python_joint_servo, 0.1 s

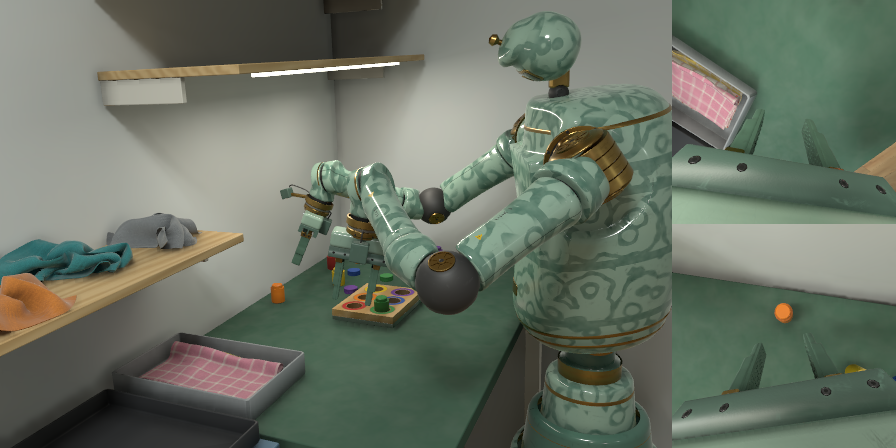R joints 56 19 -32 81 66 -113 60, 642 -206 118, 41 3 -91, 7 -100 0, 51. L joints 65 36 -57 117 110 -136 26, 470 164 151, 21 0 -98, -98 0 -21, 51. Torso joints 311. Base. Camera 331 1336 579, 13 -96 -24, -99 -12 -5
right.servo_j([0.983, 0.329, -0.553, 1.418, 1.160, -1.973, 1.043])
right.gripper.move(0.051)
left.servo_j([1.135, 0.633, -0.988, 2.034, 1.921, -2.377, 0.453])
left.gripper.move(0.051)
torso.move(0.311)
base.move(0.000, 0.000, 0.000)

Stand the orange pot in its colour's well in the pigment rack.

right.servo_j([1.005, 0.306, -0.571, 1.307, 1.093, -1.860, 0.959])
